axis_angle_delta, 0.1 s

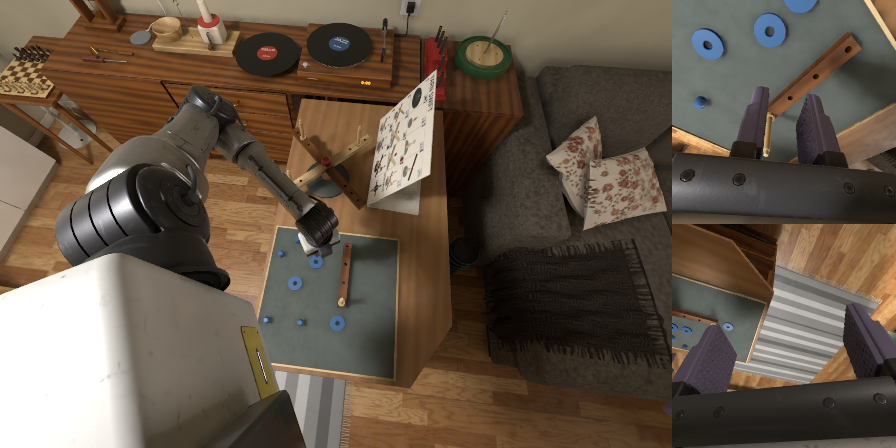R 545 -252 513, 0 0 -100, 0 -100 0, 94. L 238 279 178, 0 0 -100, 100 1 0, 27. Base. Head 66 68. Camera 183 52 908, 15 35 -92, 91 -41 0

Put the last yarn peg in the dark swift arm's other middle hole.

right position: 0.0 0.0 0.0; rotation: 0.73 -0.59 0.34 0.1
left position: 0.0 -5.7 -1.4; rotation: 0.01 -0.02 -1.00 0.4
base: 0.0 0.0 0.0
head: -0.1 0.0
